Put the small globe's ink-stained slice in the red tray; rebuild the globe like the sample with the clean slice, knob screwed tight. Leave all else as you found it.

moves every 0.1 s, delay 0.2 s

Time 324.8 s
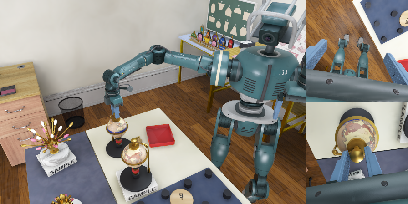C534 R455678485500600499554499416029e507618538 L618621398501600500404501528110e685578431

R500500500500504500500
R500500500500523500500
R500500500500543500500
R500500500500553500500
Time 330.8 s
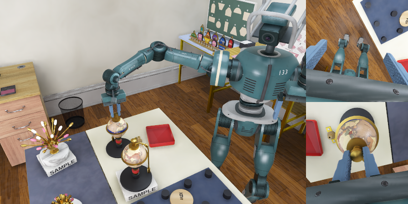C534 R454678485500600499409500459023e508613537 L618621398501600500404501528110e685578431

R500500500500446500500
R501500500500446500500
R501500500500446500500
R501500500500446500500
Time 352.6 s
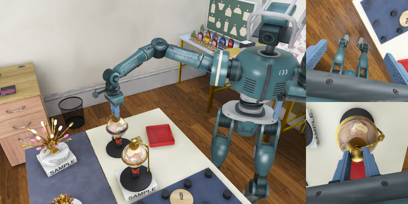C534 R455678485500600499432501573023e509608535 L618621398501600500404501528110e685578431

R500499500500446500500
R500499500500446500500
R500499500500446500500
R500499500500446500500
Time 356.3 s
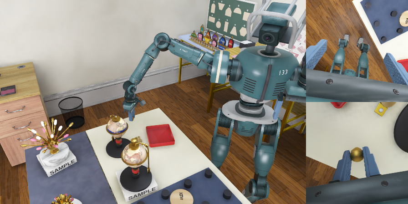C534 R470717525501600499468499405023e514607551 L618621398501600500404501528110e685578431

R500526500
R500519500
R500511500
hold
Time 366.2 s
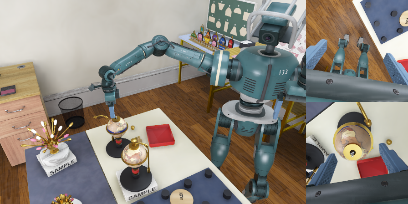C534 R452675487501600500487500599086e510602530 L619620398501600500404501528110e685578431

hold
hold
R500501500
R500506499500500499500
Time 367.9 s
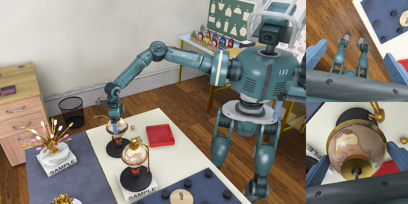C534 R455695485501600499497501600110e507610529 L619621398501600500404501528110e685578431

R500500500500500500493
hold
hold
R500499500
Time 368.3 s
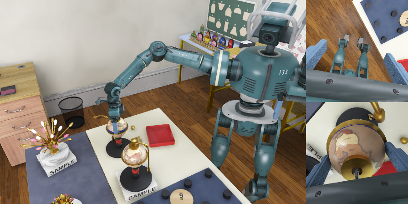C534 R455695485501600499497501600101e507610529 L619621398501600500404501528110e685578431

R500493500500500500493
R500486500500500500504
R500478500
R500473500
R500470500
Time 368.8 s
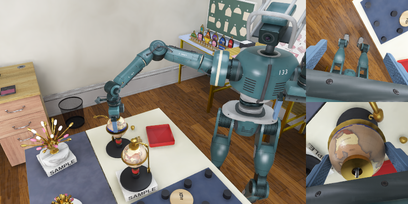C534 R454693485501600499497501600101e508609529 L618621398501600500404501528110e685578431

R500471500
R500471500
R502471501
R510474504500503500500
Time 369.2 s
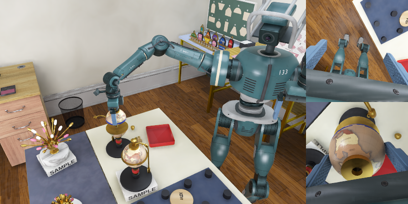C534 R455681485501600499497501600101e510603530 L618621398501600500404501528110e685578431

R521480508500506500500
R532495514500509500500
R540512519500511500500
R544520521500512499500
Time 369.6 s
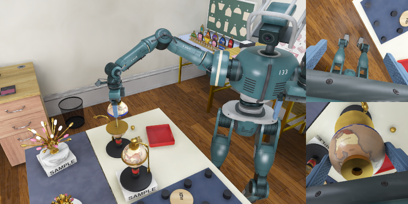C534 R459670487500600499501501600101e514594534 L618621398501600500404501528110e685578431

R545521521501512499500
R544521520501512499500
R543523519500511500500
R540525518500510500500
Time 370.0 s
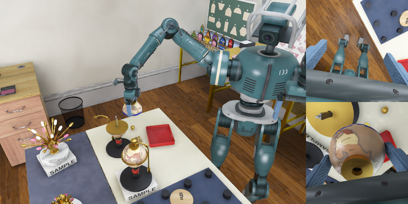C534 R478677495500600499519501598101e523584542 L618621398501600500404501528110e685578431

R537528517500510499500
R532531515500509499500
R528533512500507500500
R523535510501506500500
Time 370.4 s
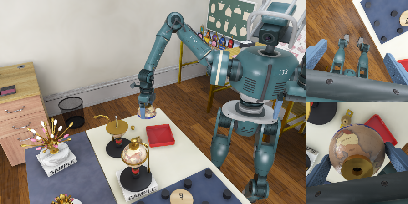C534 R495689504501600499535501594101e528578543 L619621398501600500404501528110e685578431

R518536508501505500500
R513537506500503500500
R510537505500502500500
R507536503
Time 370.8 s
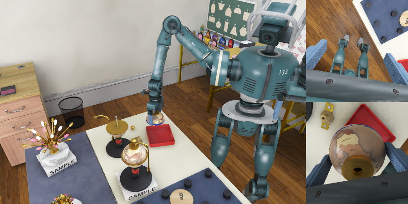C534 R506704508501600500544500590101e523581533 L619621398501600500404501528110e685578431

R504533501500501500500
R502525501
R501517501
R501508501
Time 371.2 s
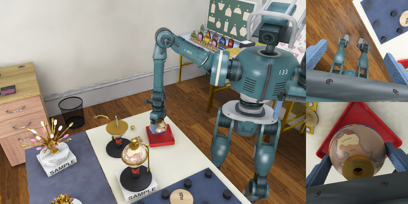C534 R509719509501600500546500589101e515591516 L618621398501600500404501528110e685578431

hold
hold
hold
hold
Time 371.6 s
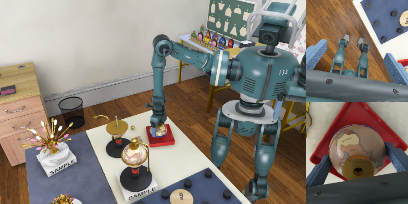C534 R509725510501600500547500588101e513595509 L618621398501600500404501528110e685578431

hold
R499503499
R499508499
R499513500
R499515500
R500513500
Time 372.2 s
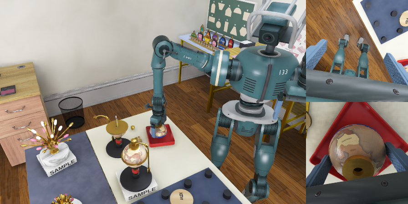C534 R509727510501600500547500588101e513597507 L619621398501600500404501528110e685578431

R500509500499500500500
R500506500e499507494
R500504500
hold
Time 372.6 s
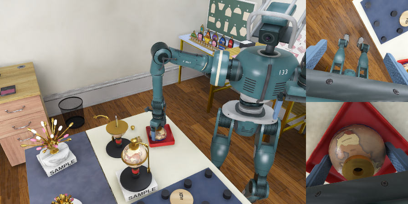C534 R509733510501600499547500588101e511603503 L618621398501600500404501528110e685578431

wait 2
R500501500500500500510
R500500500
R500497500497500501500
R500495500495500503500
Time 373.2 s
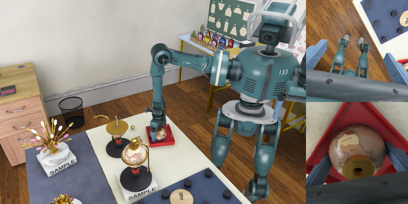C534 R509733510501600499547500588101e511604502 L619621398501600500404501528110e685578431

R500496500
hold
hold
R500500500500500500497
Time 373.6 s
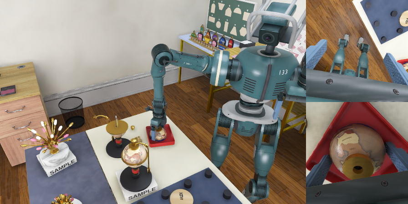C534 R509732510498600495547505588109e512603499 L619621398501600500404501528110e685578431

hold
hold
R500500501500500500497
hold
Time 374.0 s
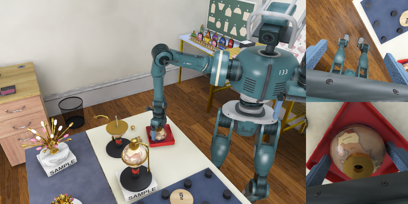C534 R509732509498600495547506588107e512603499 L618621398501600500404501528110e685578431

R500500500500500500497
hold
R500500500500500500497
hold
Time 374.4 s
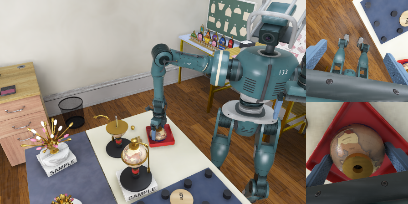C534 R509732510498600495547506588101e512603499 L618621398501600500404501528110e685578431

hold
hold
hold
R500500500500500500496
R500500500500500500509
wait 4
R500500500500500500507
hold
R500499500e499498506
Re499497508
R501498500
R501498499
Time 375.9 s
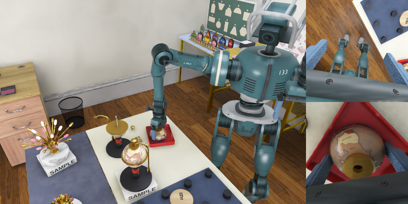C534 R509732510498600495547505588099e512603500 L618621398501600500404501528110e685578431

R503499498
R505500497
R507499496e501500496
R508499495
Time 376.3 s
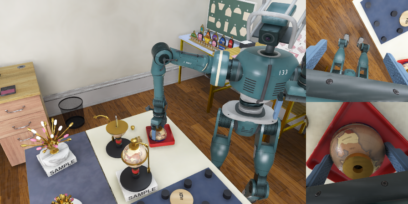C534 R509731509498600495547506588099e512602500 L618620398501600500404501528110e685578431

R508499496
R508500497
R506500497e501501498
R503501498e499500504
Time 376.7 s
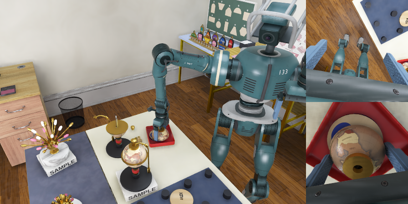C534 R513731508498600495547506588099e513602497 L618621398501600500404501528110e685578431

Re498501506
R500502500500500500510
hold
hold
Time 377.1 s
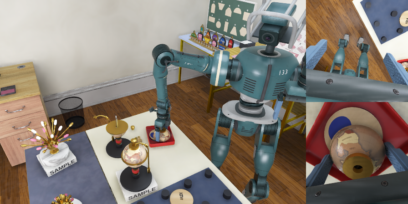C534 R514731507498600495547505588099e513603497 L618620398501600500404501528110e685578431

hold
hold
hold
R500498500501505499500
R500496500502510498500
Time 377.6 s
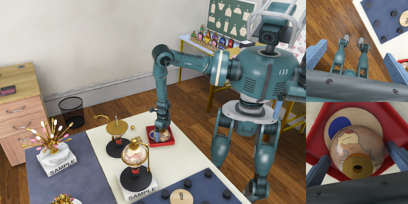C534 R514732507498600495547505588109e513603497 L618621398501600500404501528110e685578431

R500495500503512498500
R500495500503511498500
R499497500502506499500
hold
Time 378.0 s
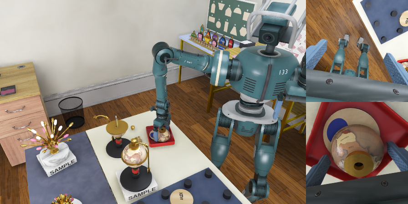C534 R514730507500600498557502582109e513601499 L619621398501600500404501528110e685578431

R500500500
R501500500500500500497
hold
R500500500500500500497
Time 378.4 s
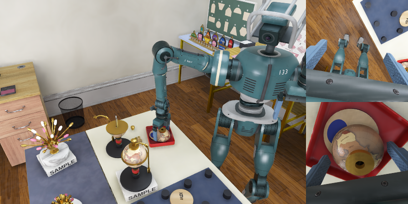C534 R514730507501600499562500579109e513600500 L618621398501600500404501528110e685578431

hold
R500500500500500500497
R500500500
R500500500500500500497
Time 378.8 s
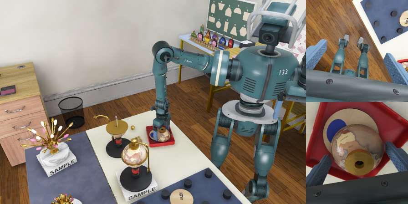C534 R514730507501600499562500579101e513600500 L618621398501600500404501528110e685578431

hold
R500500500500500500497
hold
hold
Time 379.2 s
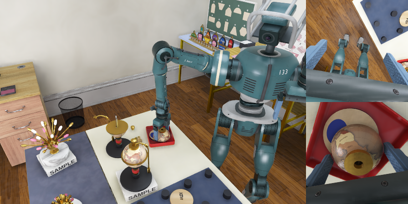C534 R514730507501600499562500579096e513600500 L619621398501600500404501528110e685578431

hold
hold
hold
R500500500500500500514
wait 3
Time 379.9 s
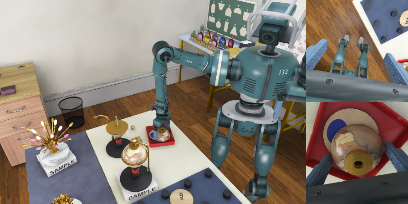C534 R514730507501600500562500579106e513600500 L618621398501600500404501528110e685578431

R500497500
R500491500
R500481500
R500469500
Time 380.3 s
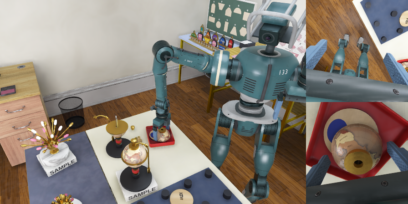C534 R514729507501600500562500579110e513599500 L618621398501600500404501528110e685578431

R501463494500499500500
R504463485500496500500
R508472472500493500500
R512484459500490500500
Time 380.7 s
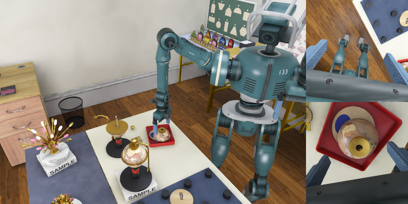C534 R515715505501600499560500580110e518587507 L619620398501600500404501528110e685578431

R514493453500489500500
R514496455500489500500
R511496464500491499500e507499485
R507497476499494499500e502500497
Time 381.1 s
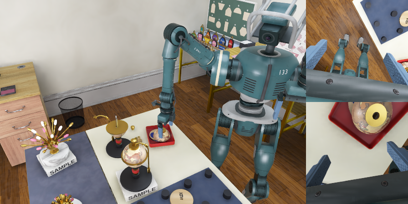C534 R519708490500600500550500587110e526579499 L619621398501600500404501528110e685578431

R504499487499497500500e500501500
R501500495
hold
hold
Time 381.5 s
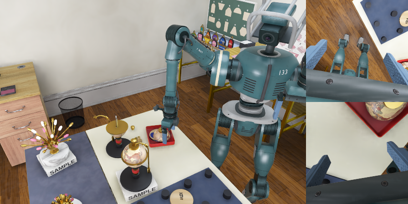C534 R523707478500600500541500591110e529579494 L618621398501600500404501528110e685578431

hold
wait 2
Re494502509
Re490503516
R500500500e489504518
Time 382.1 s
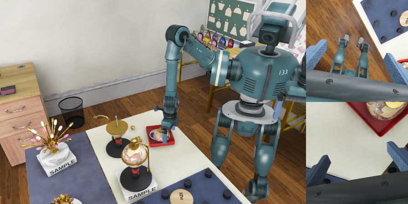C534 R523707478500600499541500591110e528579495 L619621398501600500404501528110e685578431

Re488506521
Re486509526
Re484512530
Re483516532
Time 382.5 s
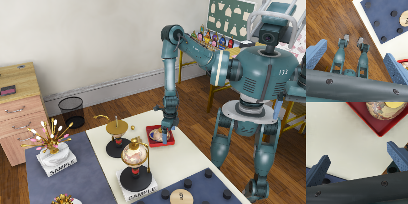C534 R523707478500600499541500591110e524581503 L619621398501600500404501528110e685578431

Re483520535
Re484523535
R500500501e486526534
Re488529534
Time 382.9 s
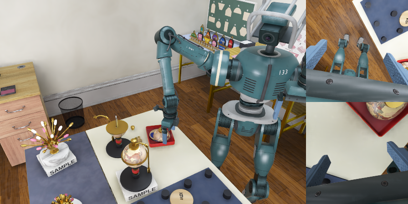C534 R523707478500600499541501591110e516588517 L618621398501600500404501528110e685578431

Re491530530
R500501500e493529526
Re495527521
Re496525518
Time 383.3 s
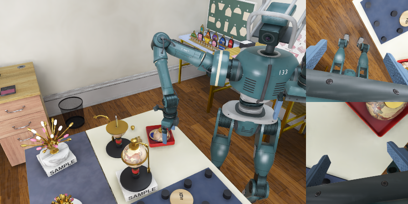C534 R523707478500600499541501591110e511600532 L619621398501600500404501528110e685578431

Re497523517
Re499520512
Re500517509
R501500500e500515508
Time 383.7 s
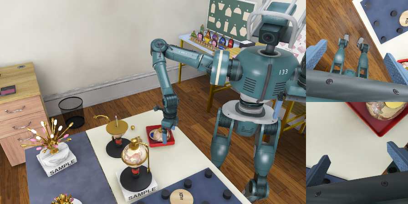C534 R523707478500600499541501591110e509611540 L618620398501600500404501528110e685578431

Re500512505
hold
hold
hold
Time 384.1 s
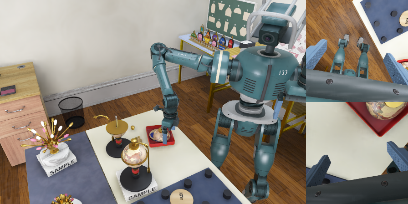C534 R523707478500600499540501591110e509618544 L618620398501600500404501528110e684578431

R500500499
R500499495500499500500
R501497488500496500500
R504495475500493499500
R505493464500490500500
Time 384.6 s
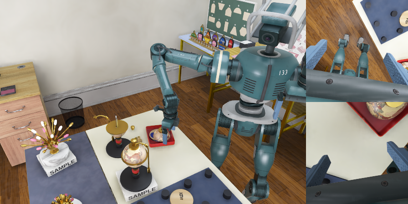C534 R523707477500600499540501592110e509619544 L619621398501600500404501528110e685578431

R506492456500487500500
R507491452500486500500e497548461
R507491450500486500500
R507491450500485500500
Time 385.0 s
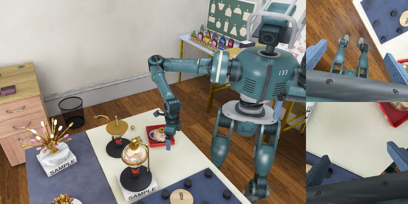C534 R525704463501600499526500597110e506635535 L618621398501600500404501528110e685578431

R507491450499485500500
R507491450499485501500
R507493451500486501500
R507496452500486500500
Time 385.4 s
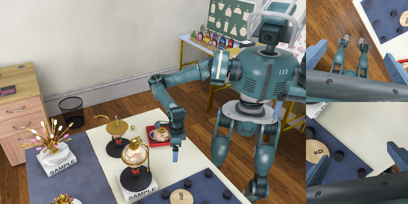C534 R528700441501600500503500600110e508651514 L618621398501600500404501528110e685578431

R506503454499486500500
R506511457499487500500
R505520464499490501500
R504527470499492501500
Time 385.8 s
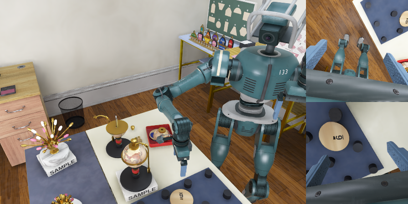C534 R531698420501600500481500598110e515657492 L619621398501600500404501528110e685578431

R502533479499494500500
R501536486499496500500
R500537492499498500500
R500534497499499500500
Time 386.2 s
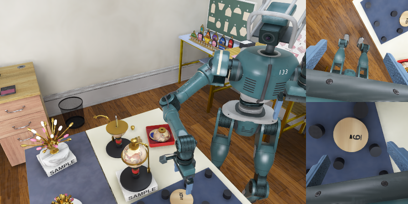C534 R533708406501600500468500595110e523659481 L619621398501600500404501528110e685578431

R500526499
R500516500
R500507500
hold
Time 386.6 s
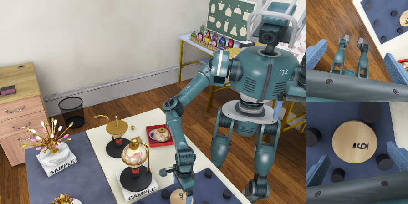C534 R533723404501600500466501594110e526664479 L618621398501600500404501528110e685578431

hold
R500505499
R501509497500500501500
R501512497
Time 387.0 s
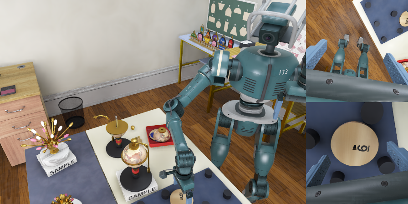C534 R533725404501600499466501594110e527665479 L619621398501600500404501528110e685578431

R500513498
R500512499
R500509500
hold
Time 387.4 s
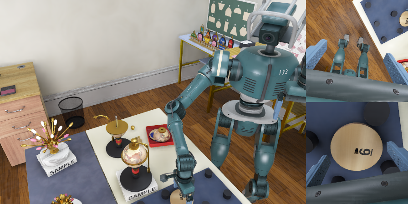C534 R533729403500600499466500594110e529666478 L619621398501600500404501528110e685578431

R500501500
R500500499500500500494
hold
R500500500500499500494
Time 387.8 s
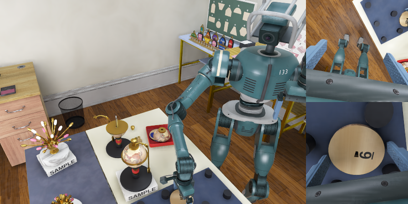C534 R533732403500600499466501594110e530667478 L618621398501600500404501528110e685578431

hold
R500500500500500500494
hold
R500500500500500500494
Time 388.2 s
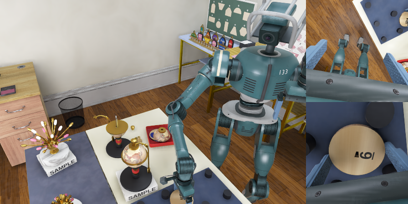C534 R533732402500600500465500594101e530667477 L619621398501600500404501528110e685578431

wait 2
R500493500
R500486500
R500476500
R500468502
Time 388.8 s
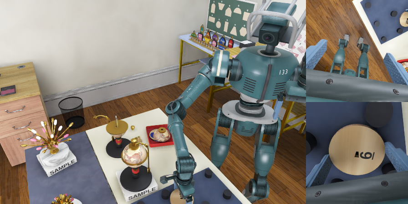C534 R533730402500600499465501594101e529667477 L618621398501600500404501528110e685578431

R499462507500502499500
R498463514500503499500
R498467525501505500500
R497473536501506500500
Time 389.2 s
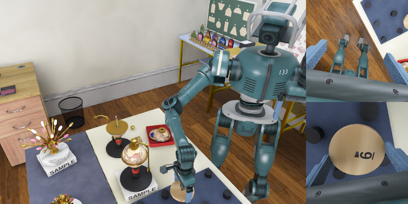C534 R533718404500600499467501594101e525662479 L619621398501600500404501528110e685578431

R496479545500508499500
R496484549500509499500
R496486551501509499500
R495486551501509499500
